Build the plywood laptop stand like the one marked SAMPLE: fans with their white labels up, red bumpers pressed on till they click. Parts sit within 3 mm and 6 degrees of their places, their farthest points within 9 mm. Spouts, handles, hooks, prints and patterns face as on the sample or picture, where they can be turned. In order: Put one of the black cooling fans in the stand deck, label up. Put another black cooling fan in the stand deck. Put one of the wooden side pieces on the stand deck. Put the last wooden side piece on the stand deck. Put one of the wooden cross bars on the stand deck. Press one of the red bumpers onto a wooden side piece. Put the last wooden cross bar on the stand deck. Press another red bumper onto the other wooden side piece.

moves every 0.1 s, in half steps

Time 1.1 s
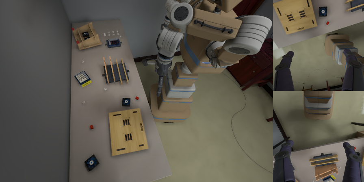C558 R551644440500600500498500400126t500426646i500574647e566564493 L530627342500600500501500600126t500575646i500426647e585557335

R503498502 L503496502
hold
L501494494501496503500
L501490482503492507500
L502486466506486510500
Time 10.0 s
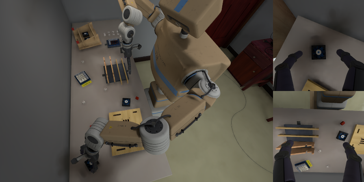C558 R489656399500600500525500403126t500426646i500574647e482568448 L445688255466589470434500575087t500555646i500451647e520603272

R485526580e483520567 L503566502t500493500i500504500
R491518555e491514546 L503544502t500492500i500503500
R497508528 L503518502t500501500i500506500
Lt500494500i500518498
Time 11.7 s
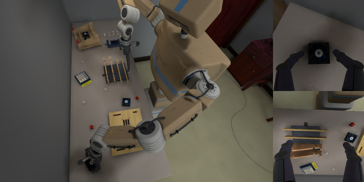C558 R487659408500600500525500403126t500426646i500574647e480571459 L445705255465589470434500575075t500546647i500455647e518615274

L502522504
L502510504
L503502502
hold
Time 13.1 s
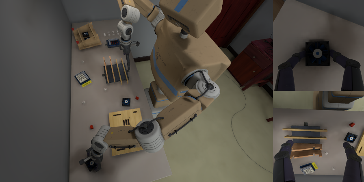C558 R487659408500600500525500403126t500426646i500574647e480571459 L445708255465589469434500575055t500534646i500462646e517617275

Lt500486497
L503488502t500488498i500519497
L505468503502498501500t500490498i500515498
L513452510503490499500t500492499i500512499
L527448521504478498500t500493499i500510499
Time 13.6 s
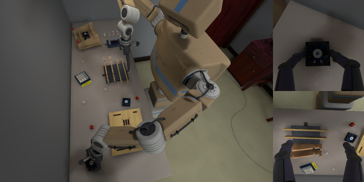C558 R487659408500600500525500403126t500426646i500574647e480571459 L446703256466589469432499574055t500534646i500462646e518614273

L542456532505472496500t500494499i500509499
L550464537505468496500
L553470541504468498500t500495499i500509499
L555476540502468497500
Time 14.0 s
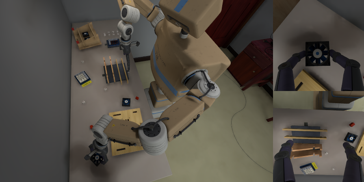C558 R487659408500600500525500403126t500426646i500574647e480571459 L455696262474590466419498558056t500534646i500462646e519609272

L557478541502468497500
L556480543502466497500e490480517
L556482543502466497500t500493499i500510499e483472525
L558484544500466496500i500511499e484466527
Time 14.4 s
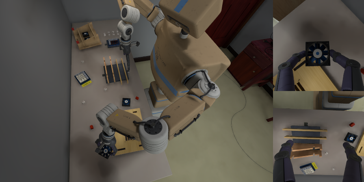C558 R487659408500600500525500403126t500426646i500574647e480571459 L465693269482591463409499541056t500534646i500462646e519604273

L556486543499468497500e481470533
L559490542499468497500i500510499e482468534
L557492541499468497500e482466538
L559492542497466498500e481466544
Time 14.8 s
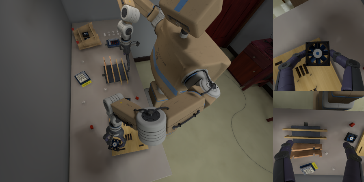C558 R487659408500600500525500403126t500426646i500574647e480571459 L476691277492591460402500520056t500534646i500462647e516597279

L559494542497466498500t500494499i500509499e480474546
L558498544497468498500i500508499e480476549
L557506541496468500500e480488546
L555516540494468499500e478504545
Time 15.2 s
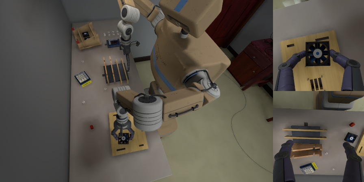C558 R487659408500600500525500403126t500426646i500574647e480571459 L489691286503590456400500494056t500534646i500462647e512592288

L544524531494472499500e479512539
L525530517497484498500e484520527
R502496501 L509524505500492500500
L503512502
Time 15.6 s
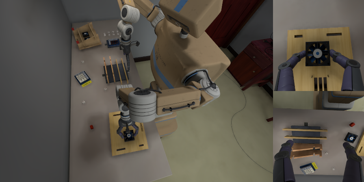C558 R487659409500600500525500403126t500426646i500574647e480571459 L495697291509589454402500481056t500534646i500462647e509595294

hold
hold
hold
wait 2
L499498497
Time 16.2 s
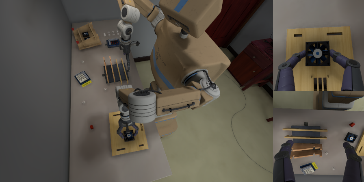C558 R487659409500600500525500403126t500426646i500574647e480571459 L495697291509589455402500480056t500534646i500462647e509596293

hold
hold
hold
L502504501
L500512500
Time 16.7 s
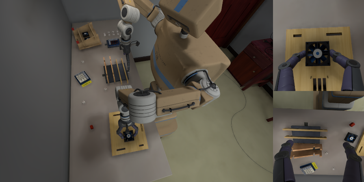C558 R487659409500600500525500403126t500426646i500574647e480571459 L495698290509589455402500480056t500534646i500462647e509596293

L500516500
L500514500
L502514501
L503512499
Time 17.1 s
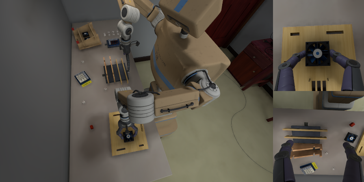C558 R487659409500600500525500403126t500426646i500574647e480571459 L494701290509589455402500480056t500534646i500462647e508599294

L503506499i500509498
L502502501
hold
Li500510499
L503500499501500498500i500511499
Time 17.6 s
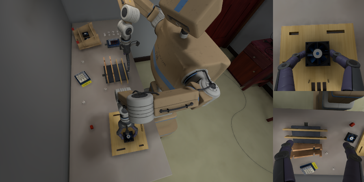C558 R487659409500600500525500403126t500426646i500574647e480571459 L495703290509589455402500480056t500534646i500462646e508600294

Li500510499
Li500511499
Lt500495499i500508499
Lt500498500i500503500
L502502501t500501500i500499500
R495498501500492500500 L502500501t500503500i500497500
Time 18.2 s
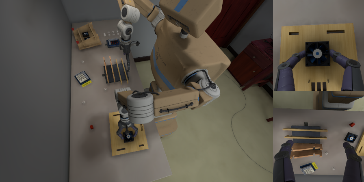C558 R487659409500600500525500403126t500426646i500574647e480571459 L494703290509589455402500480057t500534646i500461646e508600294

R486498503500482500500 L503494499t500506500i500495500
R476498505500472500500 L503476499t500513500i500492500
R470498508500464500500 L501456505i500494500
R467498508499460502500 L500442531509502501500t500506500i500498500
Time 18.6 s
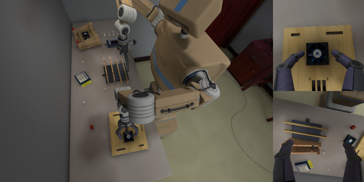C558 R482659409501600500541500409126t500426646i500574647e480572461 L494699290510589455402501480074t500545646i500454646e509597294

R466498510499460502500 L496440561516506500500t500501500
R466496510500460500500 L495452583521508501500t500499500
R465496507500458500500 L493466598522510499500
R465498507499460502500 L492480603523510500500e495484527
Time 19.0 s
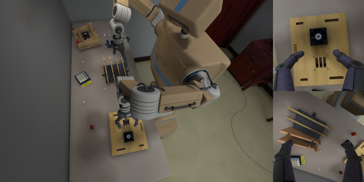C558 R475659411501600500566499424126t500426646i500574647e479573463 L493689306507594466401502486075t500546646i500454646e510590295

R464498506499458502500 L492486607522510502500
R465498507501460503500 L492492603522508502500
R465498507501458503500e502496497 L493496605524510503500
R465496507499458502500 L491500604524510503500
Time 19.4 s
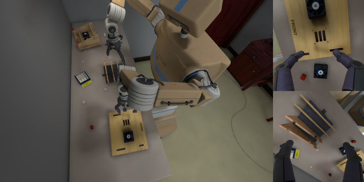C558 R467659413500600500585500447126t500426646i500574647e479573463 L491688328504598481400503493075t500546646i500454646e509589302

R465496507500460500500 L493506601523510504500
R465498507500460500500 L493518601523510504500
R468498507501460503500 L493528589520508505500
R468498507501460503500 L497534559515506502500
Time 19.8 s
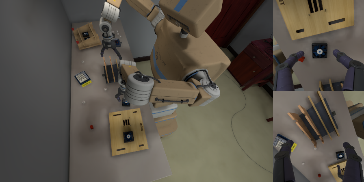C558 R460659414501600500596499473126t500426646i500574647e479573463 L489692349501600496400501500075t500546646i500454646e506594309

R465496507499460502500 L501534526511504502500
R466496506500458500500 L502522504
R466496506502458501500 L501508498
R466496506501460503500
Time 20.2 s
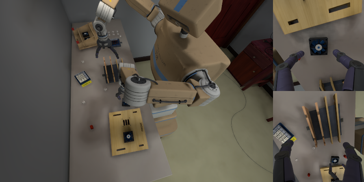C558 R452659416501600500600499502126t500426646i500574647e479573461 L488697352500600500400500502075t500546646i500454646e505598309

R466498506499462502500
R475498506499470502500
R485498502499478502500
R493496500
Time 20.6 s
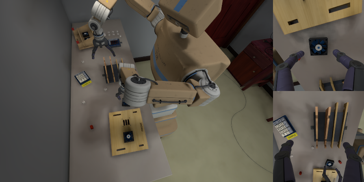C558 R447659417500600500598500522126t500426646i500574647e479573460 L488697352500600500400500502075t500546646i500454646e505598309

R500496500502496501500
hold
R504498498500500500500
hold
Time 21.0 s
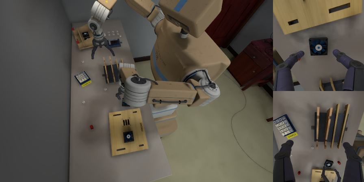C558 R446659417500600500597500525126t500426646i500574647e479573459 L488697352500600500400500502075t500546646i500454646e505598309

R503498499
hold
R504496498
hold
hold
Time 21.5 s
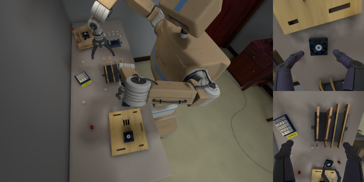C558 R446659417500600500597500525126t500426646i500574647e479573459 L488697352500600500400500502075t500546646i500454646e505598309

hold
L503514499
L503530499
L501542498e495524509
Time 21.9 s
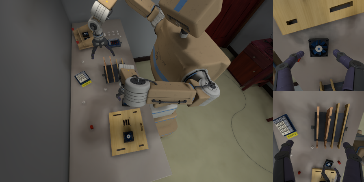C558 R446659417500600500597500525126t500426646i500574647e479573459 L488700352500600500400500502075t500546646i500454646e504601310

Re502496492 L503540499e496526511
L503534499
L503522499
L503512499
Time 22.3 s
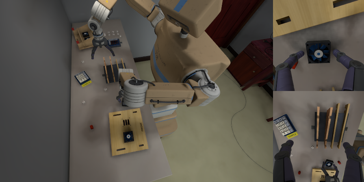C558 R446659417500600500597500525126t500426646i500574647e480572459 L488707352500600500400500502075t500546646i500454646e503605311

hold
hold
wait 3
L502498497
hold
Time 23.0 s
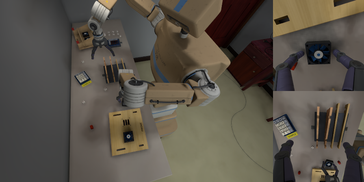C558 R446659417500600500597500525126t500426646i500574647e480572459 L488708352500600500400500502075t500546646i500454646e503605311

hold
hold
Lt500490500i500511500
Lt500494500i500509500
Lt500497500i500504500
